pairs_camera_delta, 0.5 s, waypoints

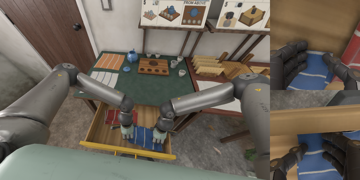R 144 304 651, 0 63 77, -12 77 -63, 25, tips 0 -22 145, 23 21 147, 0 21 147, -23 21 146. L -46 286 666, 0 65 76, -8 -76 65, 26, tips 0 23 144, 23 -22 147, 0 -21 146, -23 -21 146. Base. Camera 1374, 0 -62 -78

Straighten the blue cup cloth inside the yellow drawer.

R: position x=+0 y=+2 z=+2 rotation rx=-0.3 ry=+0.0 rz=+0.1 grip=+3 thumb thumb_x=+0 thumb_y=-4 thumb_z=+1 index index_x=+0 index_y=+1 index_z=+1 middle middle_x=+0 middle_y=+0 middle_z=+0 ring ring_x=+0 ring_y=+0 ring_z=+0 | L: position x=+0 y=+5 z=-1 rotation rx=+0.6 ry=+0.0 rz=+0.0 grip=-10 thumb thumb_x=+0 thumb_y=-6 thumb_z=+0 index index_x=+0 index_y=+8 index_z=+0 middle middle_x=+0 middle_y=+6 middle_z=+0 ring ring_x=+0 ring_y=+6 ring_z=+0 | base forward=+0 left=+0 turn_left=+0.0
